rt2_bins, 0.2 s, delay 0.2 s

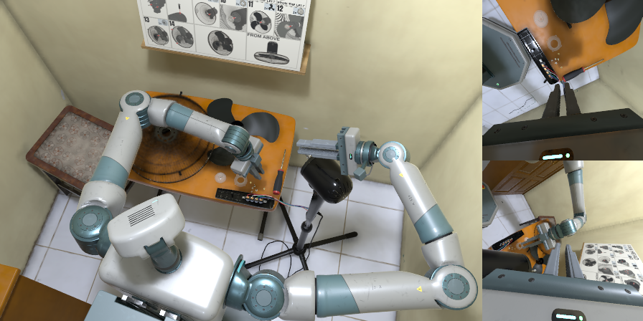R 502 -205 1127, 1 92 -40, 45 35 82, 14. L 506 -73 828, 8 -27 -96, 98 -15 12, 12. Base. Camera -102 -276 2259, 40 18 -90, 35 -94 -3

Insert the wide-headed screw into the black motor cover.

0 128 129 128 128 128 128 227 128 134 100 127 131 133 233 128 128 128
